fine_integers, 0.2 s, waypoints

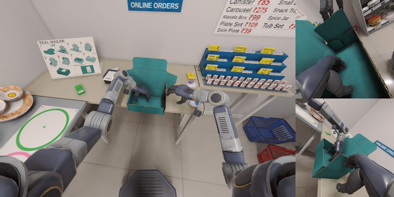R 520 -156 978, 35 26 -90, 52 74 42, 60, tips 15 9 124, 21 85 125, 4 84 125, -12 85 121, -28 87 109. L 597 36 867, -7 -2 -100, -10 100 -2, 58, tips 15 -8 123, 21 -82 125, 4 -82 124, -13 -83 122, -27 -86 109. Base. Head 0 50. Camera 106 -1 1471, 64 0 -77, 0 -100 0
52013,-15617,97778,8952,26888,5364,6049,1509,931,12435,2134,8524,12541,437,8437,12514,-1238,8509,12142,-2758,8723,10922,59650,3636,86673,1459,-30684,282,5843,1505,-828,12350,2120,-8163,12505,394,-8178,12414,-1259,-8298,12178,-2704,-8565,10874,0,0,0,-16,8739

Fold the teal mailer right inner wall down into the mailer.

52292,-15393,97616,8822,26949,5269,6099,1523,917,12433,2142,8658,12537,434,8430,12518,-1241,8490,12141,-2760,8726,10921,59289,3810,85019,1408,-30436,444,5475,1509,-1240,12464,2105,-8188,12537,415,-8249,12494,-1256,-8315,12179,-2787,-8586,10874,3,5,0,-13,8735
